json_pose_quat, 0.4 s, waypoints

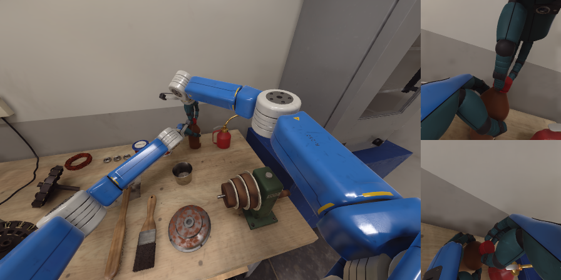R 757 -85 1072, 0 0 -100, 87 -49 0, 26, tips 10 25 124, 23 65 126, 5 68 126. L 757 -89 997, 35 -77 -53, -91 -41 0, 62, tips 14 -8 124, 22 -84 125, 5 -87 126. Base. Camera 140 -21 1412, 77 -19 -61, -24 -97 0
{"right": {"position": [0.757, -0.085, 1.072], "rotation": [0.001, -0.862, -0.506, -0.003], "gripper": 0.026, "thumb": [0.010, 0.025, 0.124], "index": [0.023, 0.065, 0.126], "middle": [0.005, 0.068, 0.126]}, "left": {"position": [0.757, -0.089, 0.997], "rotation": [0.262, 0.736, -0.474, 0.407], "gripper": 0.062, "thumb": [0.014, -0.008, 0.124], "index": [0.022, -0.084, 0.125], "middle": [0.005, -0.087, 0.126]}, "base": [0.000, 0.000, 0.000]}

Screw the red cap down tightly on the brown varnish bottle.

{"right": {"position": [0.755, -0.084, 1.088], "rotation": [0.001, -0.864, -0.504, -0.002], "gripper": 0.056, "thumb": [0.015, 0.012, 0.124], "index": [0.021, 0.082, 0.126], "middle": [0.005, 0.081, 0.125]}, "left": {"position": [0.750, -0.077, 1.002], "rotation": [0.258, 0.740, -0.469, 0.408], "gripper": 0.093, "thumb": [0.015, 0.007, 0.124], "index": [0.021, -0.099, 0.125], "middle": [0.005, -0.099, 0.126]}}
